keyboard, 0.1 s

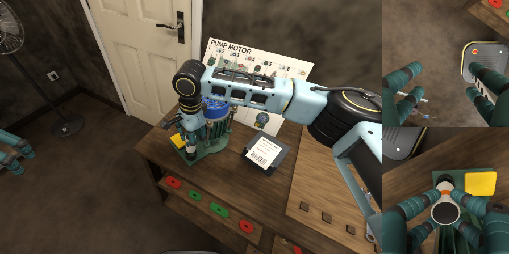R 0 434 331, 0 100 0, -56 0 83, 10, tips 19 -13 130, 19 13 130, -19 13 130, -19 -12 130. L -395 318 178, 0 100 0, 100 0 -1, 56, tips 19 36 131, 19 -36 131, -19 -37 131, -19 36 131. Base. Head 1 49. Camera 559, 0 75 66, 100 0 0

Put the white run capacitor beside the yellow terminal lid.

R> x10 L> x1
